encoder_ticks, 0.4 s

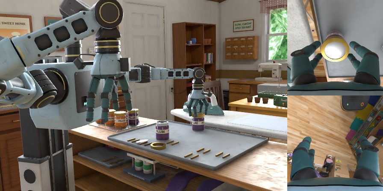R joints 129 76 -98 115 -68 113 132, 368 -330 315, 0 0 -100, 0 100 0, 112, tips 19 -66 131, 19 66 131, -19 66 131, -19 -66 131. L joints 66 83 -66 60 88 -89 39, 394 654 107, 0 -1 -100, -46 -89 1, 69, tips 19 43 131, 19 -43 131, -19 -43 131, -19 42 131. Torso joints 703. Base. Camera 686 -939 445, -35 92 -14, 94 35 -4
3519,2917,933,3351,1274,3335,3551,112,19,-66,131,19,66,131,-19,66,131,-19,-66,131,2794,2996,1298,2730,3048,1038,2486,69,19,43,131,19,-43,131,-19,-43,131,-19,42,131,703,0,0,2048

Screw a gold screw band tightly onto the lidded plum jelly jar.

3519,2917,933,3352,1274,3335,3551,112,19,-66,131,19,66,131,-19,66,131,-19,-66,131,2796,2995,1300,2729,3046,1035,2484,54,19,31,130,19,-29,130,-19,-30,130,-19,29,130,703,0,0,2048
